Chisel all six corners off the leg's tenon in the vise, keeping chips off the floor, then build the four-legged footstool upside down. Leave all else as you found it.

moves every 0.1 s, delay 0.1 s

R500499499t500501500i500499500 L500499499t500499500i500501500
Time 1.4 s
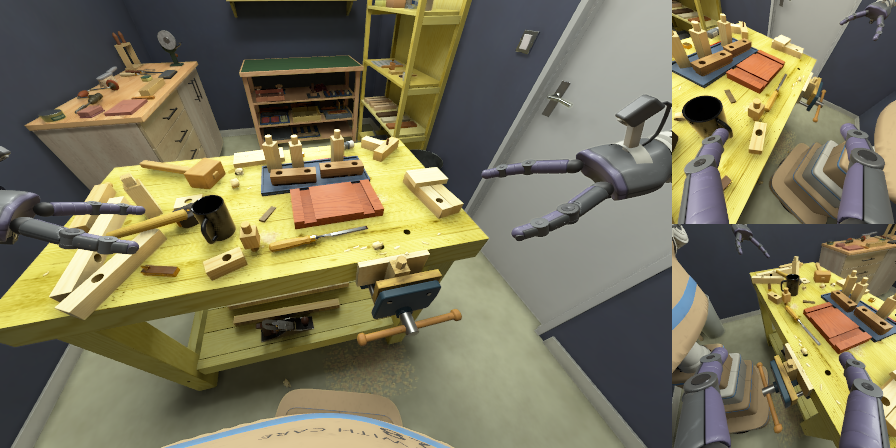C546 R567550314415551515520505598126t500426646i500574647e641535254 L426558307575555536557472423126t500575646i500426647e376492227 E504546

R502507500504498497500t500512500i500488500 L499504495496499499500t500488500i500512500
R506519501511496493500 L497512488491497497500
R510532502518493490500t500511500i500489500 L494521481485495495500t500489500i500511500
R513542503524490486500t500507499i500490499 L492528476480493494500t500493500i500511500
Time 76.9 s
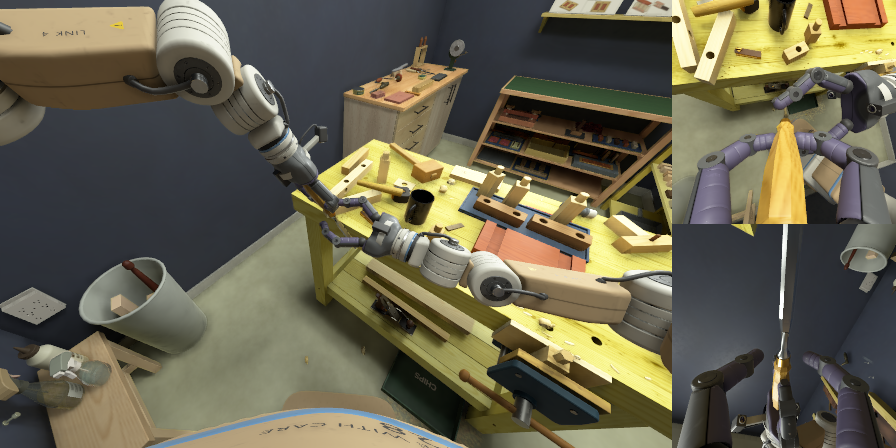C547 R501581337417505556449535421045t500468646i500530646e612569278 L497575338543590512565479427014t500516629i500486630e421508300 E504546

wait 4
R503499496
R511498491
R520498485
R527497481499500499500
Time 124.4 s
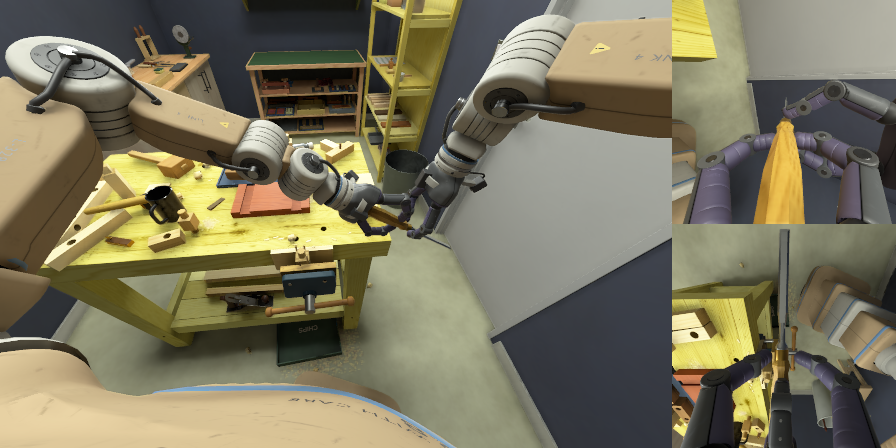C549 R543587329478598500504501400024t500479645i500519646e583507279 L537587329582557505557418503013t500516629i500486630e430521319 E515548

hold
hold
Rt500504500i500495500
hold
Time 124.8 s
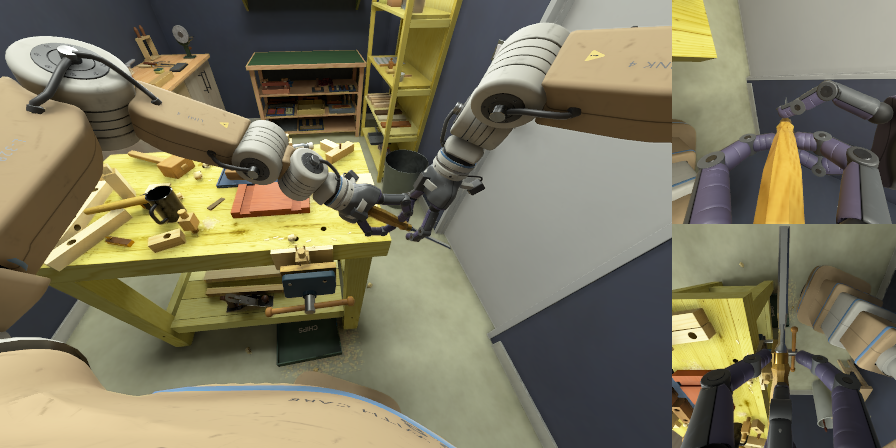C549 R542588329478598500504501400027t500478646i500521647e583508279 L537587329582557505557418503013t500516629i500486630e430521319 E515548

Rt500504500i500495500
Rt500504500i500494500
Rt500499500i500495500
Ri500494500
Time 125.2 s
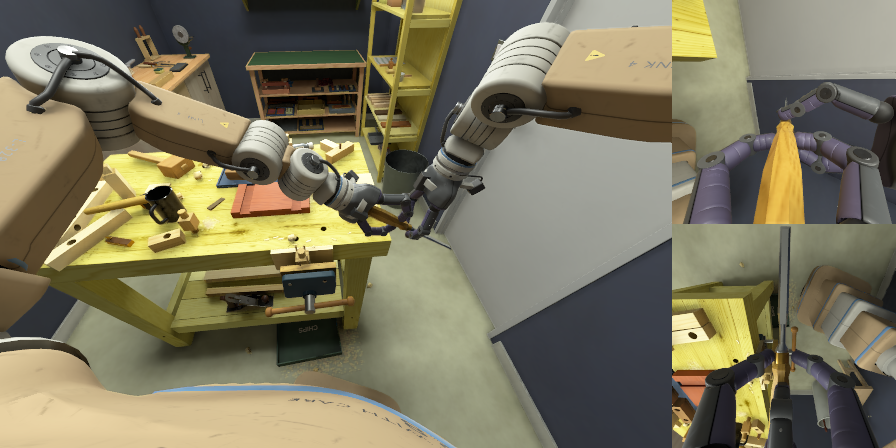C549 R542588329478598500504501400017t500482646i500515647e583508279 L537587329582557505557418503013t500516629i500486630e430521319 E515548

Ri500494500
Ri500494500
Rt500506498i500492496
Rt500516494i500479488
Rt500525488i500467478
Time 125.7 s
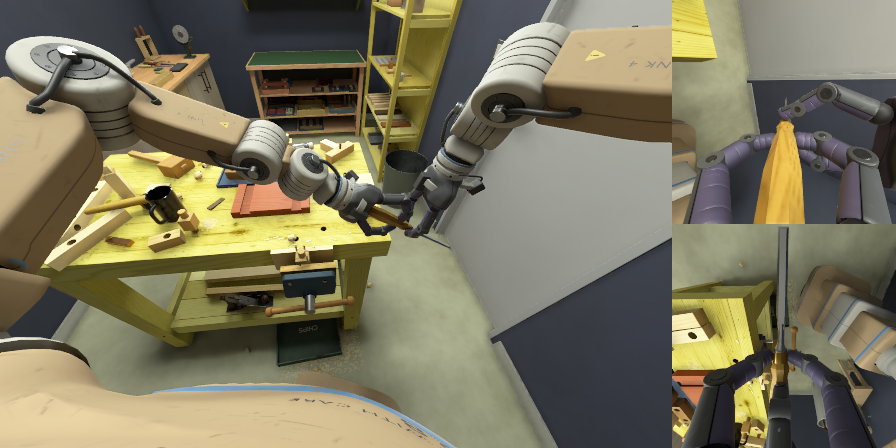C549 R542588329478598500504501400014t500480646i500510647e583508279 L537587329582557505557418503013t500516629i500486630e430521319 E515548

Rt500526487i500465476
Rt500525488i500465477
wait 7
R500497498
hold
hold
R501497498
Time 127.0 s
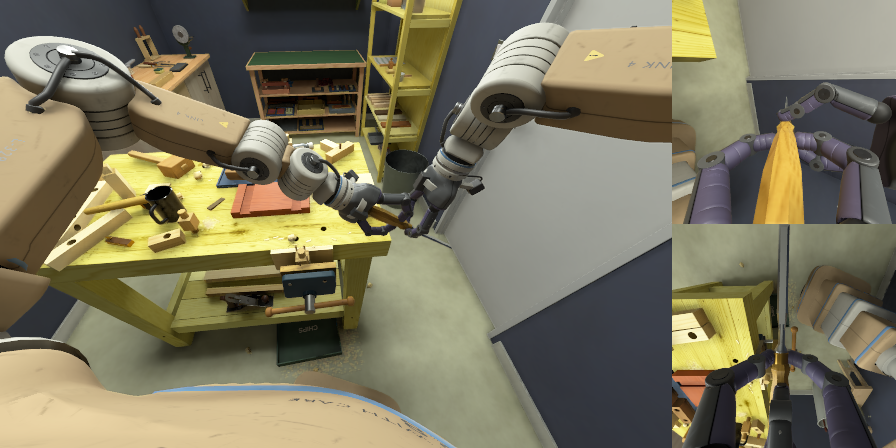C549 R542588329478598500504501400010t500483645i500509646e583508279 L537586329582557505557418503013t500516629i500487630e430521319 E515548

hold
L500500498t500489494i500518489
Lt500496498i500507497
Lt500501500i500499500
Lt500503500i500497500
Lt500504500i500495500
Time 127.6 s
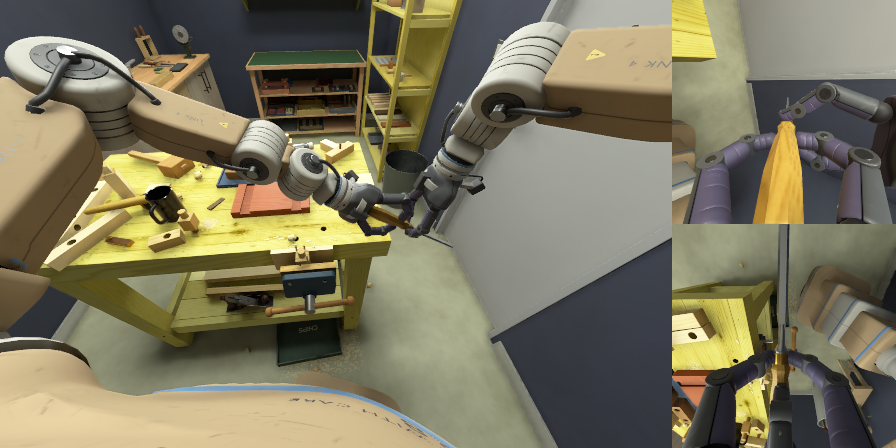C549 R543588329478598500504501400010t500483645i500509646e583508279 L537586329582557505557418503016t500518629i500486631e430521319 E515548

Lt500516501i500481499
Lt500522508i500477508
Lt500519509i500481508
Lt500507506
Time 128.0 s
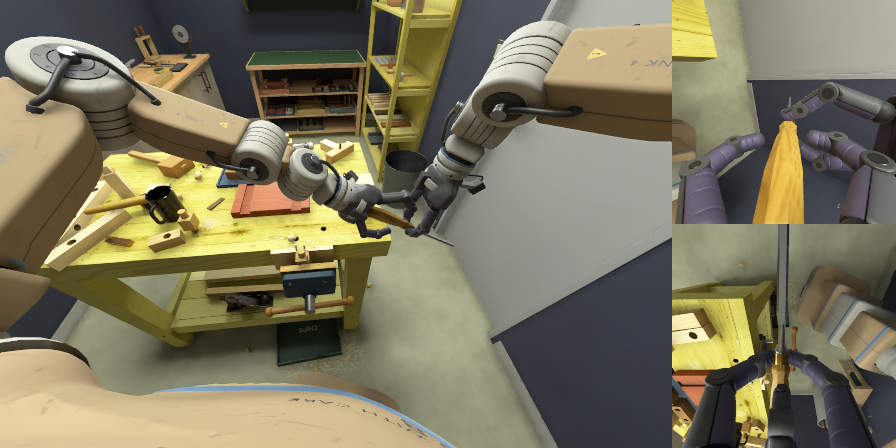C549 R543588329478598500504501400010t500483645i500509646e583508279 L537587329582557505557418503052t500536634i500468634e430521319 E515548

Lt500499501i500497502
hold
hold
Lt500499500
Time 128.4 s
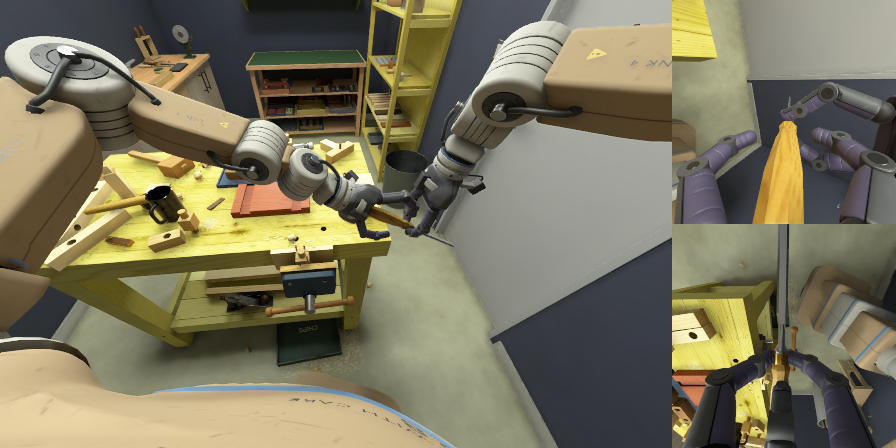C549 R543588329478598500504501400010t500483645i500509646e583508279 L537587329582557505557418503060t500538637i500462638e430521319 E515548

Lt500501501
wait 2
L500498499
L496496499
L492493501e494494498
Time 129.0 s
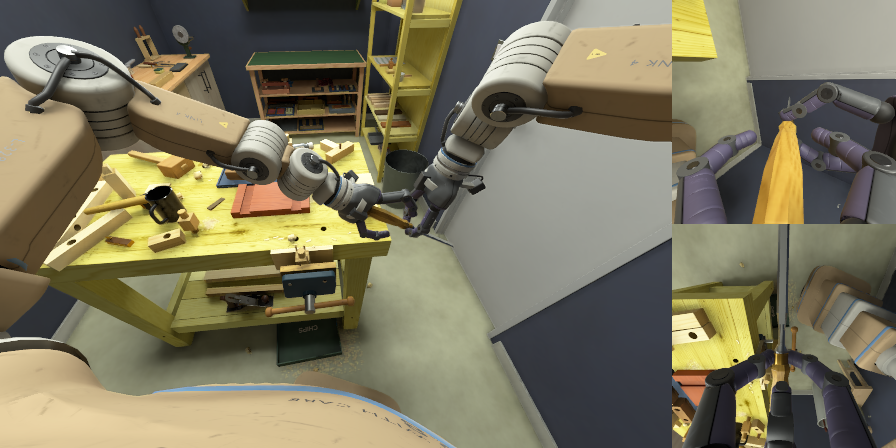C549 R542588329478598500504501400010t500483645i500509646e583508279 L537586329582557505557418503060t500539638i500462638e429521319 E515548

L488490510
L485489519501501500500
L481488525506502503500
R502499498501500499500 L478489524513505506500
